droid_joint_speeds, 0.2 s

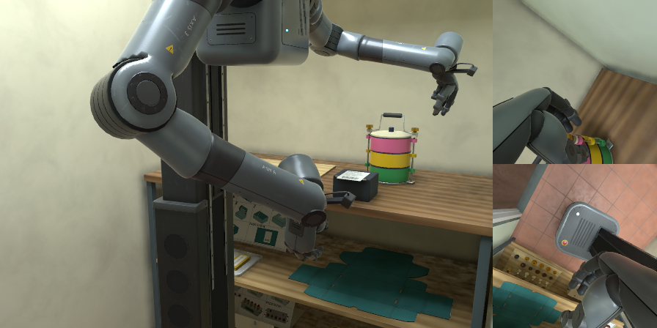R joints -14 45 -51 106 -128 42 -45, 190 -6 886, 14 92 -36, -29 -31 -91, 35, tips 17 21 124, 26 72 125, 6 73 124, -15 73 121. L joints 0 75 -14 98 34 -89 78, 447 619 1116, -28 11 -95, -37 -93 1, 30, tips 17 -24 123, 26 -70 125, 6 -70 124, -13 -40 67. Torso joints 882. Base. Camera 356 -883 1244, -35 91 -21, 93 36 -1

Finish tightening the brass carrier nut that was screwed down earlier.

done
